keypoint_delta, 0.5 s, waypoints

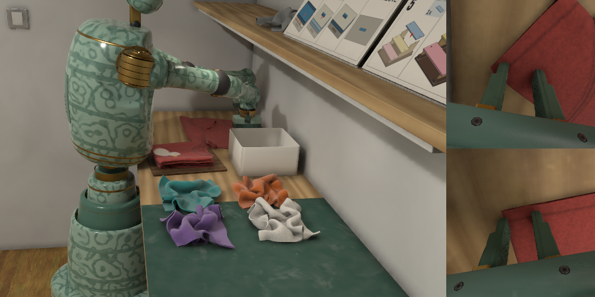R 128 678 1907, 0 100 0, -98 0 -21, 27. L 135 678 2232, 0 100 1, -98 0 -20, 30. Base. Camera 693, 2 35 94, 100 -5 0

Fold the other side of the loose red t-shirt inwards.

R495502500489500498515500502 L497504498511500502485500498 B500500500
